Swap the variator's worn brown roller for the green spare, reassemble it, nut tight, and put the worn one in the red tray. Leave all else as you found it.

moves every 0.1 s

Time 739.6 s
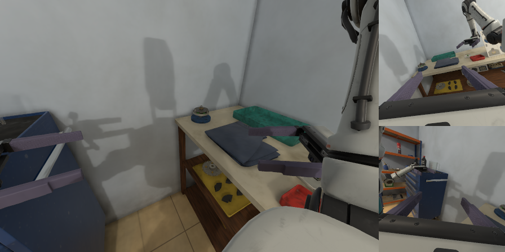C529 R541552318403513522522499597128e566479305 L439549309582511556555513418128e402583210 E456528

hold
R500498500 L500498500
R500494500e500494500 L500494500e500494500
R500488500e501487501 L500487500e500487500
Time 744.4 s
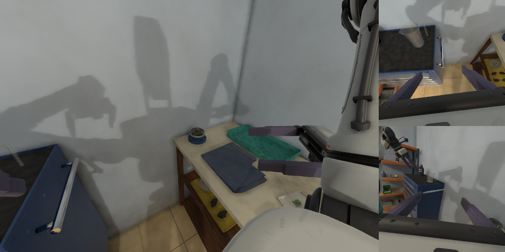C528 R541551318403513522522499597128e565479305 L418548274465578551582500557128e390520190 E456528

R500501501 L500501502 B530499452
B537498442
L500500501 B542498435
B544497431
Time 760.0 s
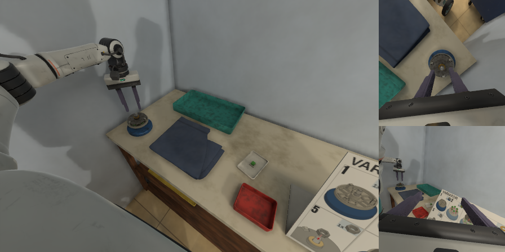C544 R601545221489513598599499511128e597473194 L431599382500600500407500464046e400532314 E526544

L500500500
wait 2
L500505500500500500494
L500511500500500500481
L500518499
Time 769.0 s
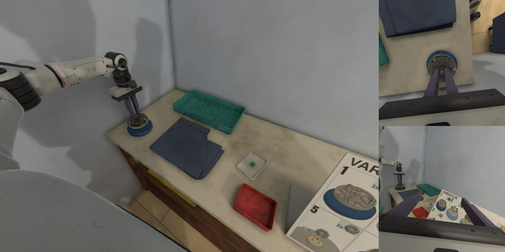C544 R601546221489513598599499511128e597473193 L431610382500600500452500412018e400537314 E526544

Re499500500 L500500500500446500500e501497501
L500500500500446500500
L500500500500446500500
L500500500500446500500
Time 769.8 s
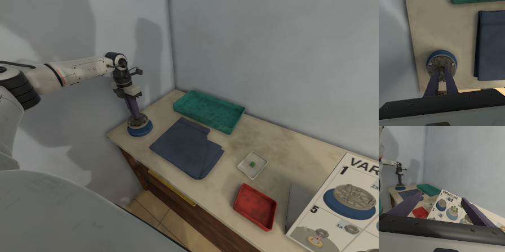C544 R601546221489513598599499511128e597473193 L431610382500600500592500461018e400536314 E526544

L500500501500446500500
L500500501500446500500e500498499
L500500501500446500500
L500500501500446500500
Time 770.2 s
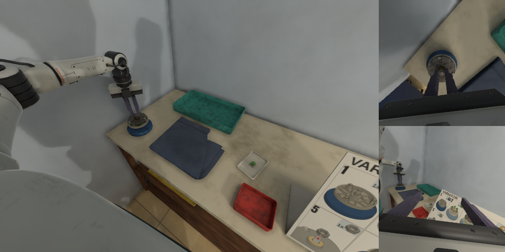C544 R601545221489513598599499511128e597473194 L431610382500600500591500542018e400535314 E526544

L500500501500446500500
L500500501500446500500
L500500501500446500500
L499500501500446500500e500496499
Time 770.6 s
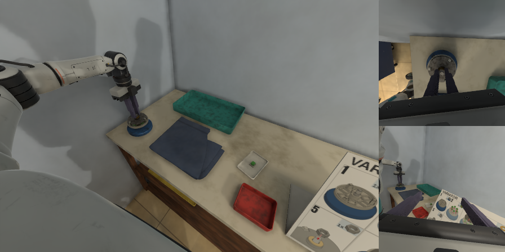C544 R601545221489513598599499511128e597473194 L431610382501600500530500595018e400535314 E526544

L499500501500447500500
L499500501500447500500
L500500501500451501500
L500500500500459500510
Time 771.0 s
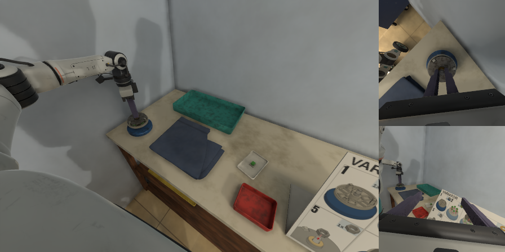C544 R601545221489513598599499511128e597473194 L431609382500600500455500589018e400534314 E526544

L499500500500476500509
L499500500500492500500
hold
L500501500500503500500
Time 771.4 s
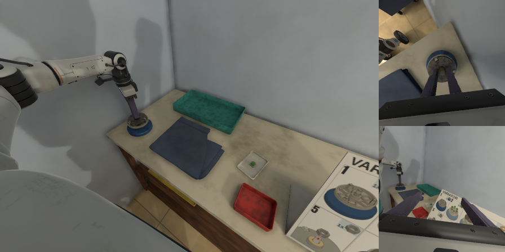C544 R601545221489513598599499511128e597473194 L431609382500600500444500583027e400534314 E526544

L501501500500518500500
L501500500500535500500
L500500500500546500500
L500500500500552500500
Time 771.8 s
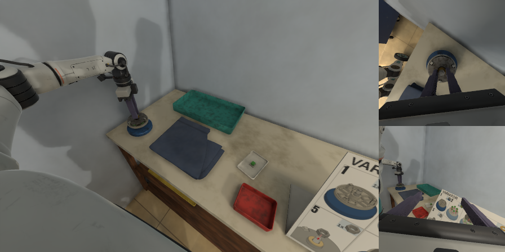C544 R601545221489513598599499511128e597473194 L431610382501600500497500600027e400535314 E526544

L500500500500554501500e502497501
L500500500500554501500
L500499500500554500500
L500500500500553499500
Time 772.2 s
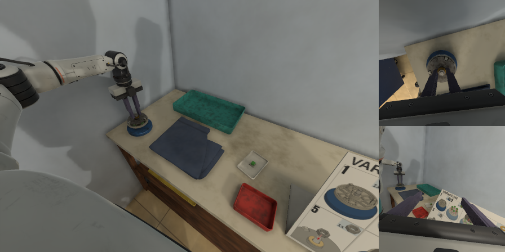C544 R601545221489513598599499511128e597473194 L431609382500600500572500569027e401534314 E526544

L499500500500553500500
L499500500500554500500
L500500500500554500500
L500500500500554500500
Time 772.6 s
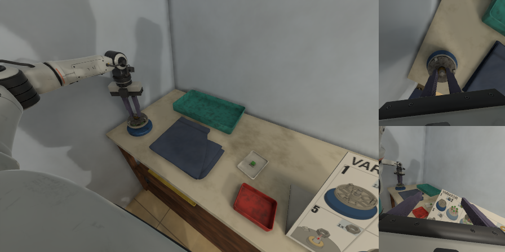C544 R601545221489513598599499511128e597473194 L431609382500600500600500494027e400535314 E526544

L500500500500554500500e500497499
L500500500500554500500
L501500500500554500500
L500500500500554500500
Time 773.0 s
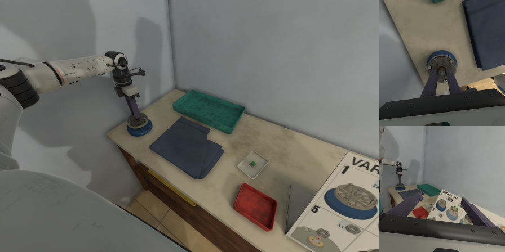C544 R601545221489513598599499511128e597473194 L431609382500600500562500422027e400535314 E526544

L499500500500554500500
L500500500500554500500
L500500500500553500500
L500500500499553500500
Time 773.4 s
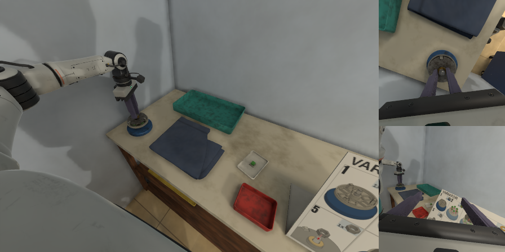C544 R601545221489513598599499511128e597473194 L431609382500600500484500401027e400536314 E526544

L500500500499554500500e502497500
L501500500500554500500
L500500500500554500500
L499501500500553500500
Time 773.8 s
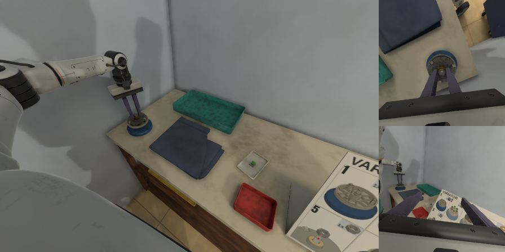C544 R601545221489513598599499511128e597473194 L431609382500600500416500445027e400535314 E526544

L500500500500549500500
L500500500500541500500
L500500500500524500500
hold
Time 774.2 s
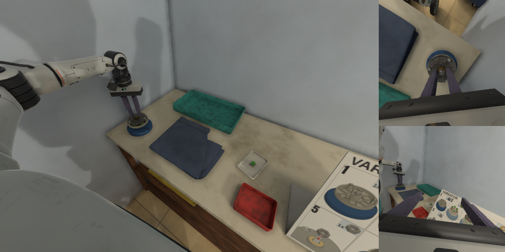C544 R601545221489513598599499511128e597473194 L431609382500600500400500492027e400536314 E526544

L500500500500501500500
L500500500500500500480
hold
hold
hold
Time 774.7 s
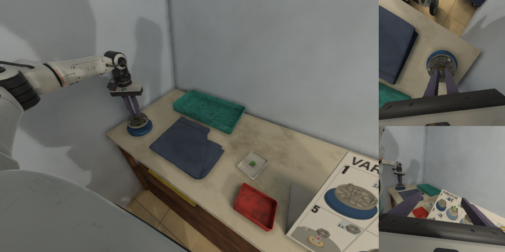C544 R601545221489513598599499511128e597473194 L431609382500600500400500492018e400536314 E526544

hold
hold
L500500500500482500500
L500500500500463500500
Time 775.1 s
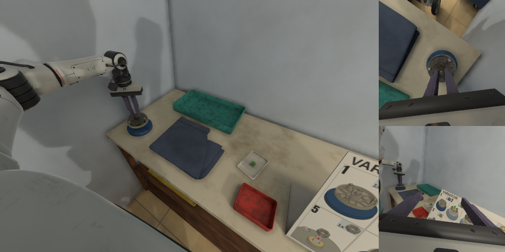C544 R601545221489513598599499511128e597473194 L431609382500600500402500481018e400536314 E526544

L500500500500453500500e501496500
L500500500500449500500
L500500500500447500500
L500500500500446500500
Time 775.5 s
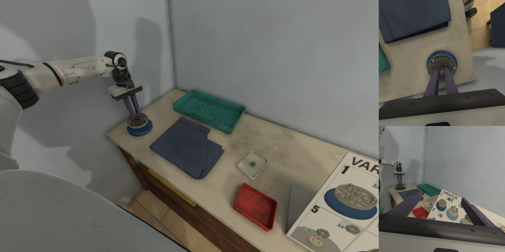C544 R601545221489513598599499511128e597473194 L431610382500600500443500418018e400535314 E526544

L500500500500446500500
L500500500500446500500
L500500500500446500500
L500500500500446500500
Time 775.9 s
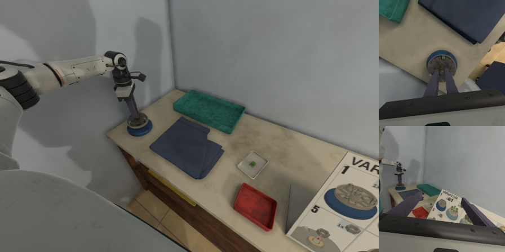C544 R601545221489513598599499511128e597473194 L431609382500600500523500403018e400536314 E526544

L500500501500446500500e502497501
L500500501500446500500
L500500501500446500500
L500500501500446500500
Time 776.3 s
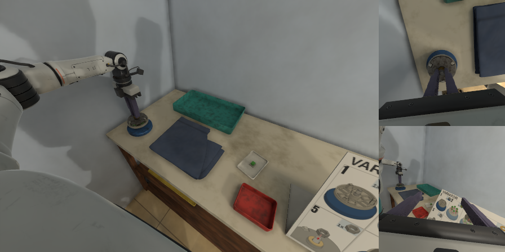C544 R601545221489513598599499511128e597473194 L431609382500600500587500451018e400535314 E526544

L500500501500446500500
L500500501500446500500
L500500501500446500500e501497500
L500500501500446500500
